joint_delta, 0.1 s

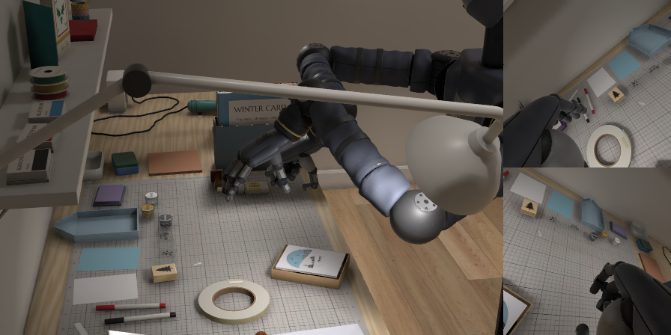R joints 93 21 -93 114 59 -101 114, 488 -36 136, -2 3 -100, 92 -40 -3, 28, tips 16 18 107, 16 77 108, 6 44 74, -10 40 66, -21 39 60. L joints 77 35 -56 102 52 -98 53, 593 147 232, 0 0 -100, -100 0 0, 96, tips 15 12 123, 21 -106 124, 4 -106 125, -13 -107 122, -28 -104 102. Torso joints 586. Camera 770 1553 912, -11 -91 -41, -99 12 -1

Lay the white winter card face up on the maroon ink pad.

R506519502518508498497500t500500500i500500500m500500500r500500500l499500499 L498501499500499502500500 T501
